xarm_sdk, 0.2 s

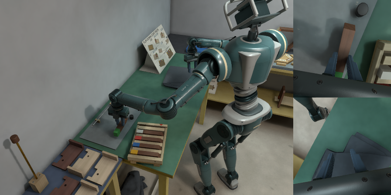R 428 8 141, -19 3 -98, 14 99 0, 40. L 273 659 65, 3 -3 -100, -75 -67 -1, 24. Base. Camera -663 980 989, 70 -38 -60, -50 -87 -3
right.set_servo_cartesian([428.0, 7.9, 140.8, -180.0, -10.9, 171.7])
right.set_gripper_position(312)
left.set_servo_cartesian([273.2, 658.7, 64.8, -179.7, -2.4, -48.3])
left.set_gripper_position(182)
base.move(0.0, 0.0, 0.0)

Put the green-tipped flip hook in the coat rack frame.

right.set_servo_cartesian([428.0, 7.8, 140.8, -180.0, -10.9, 171.7])
left.set_servo_cartesian([267.0, 649.5, 99.4, -178.2, -2.6, -53.0])
left.set_gripper_position(4)
base.move(-0.1, 0.2, 0.0)
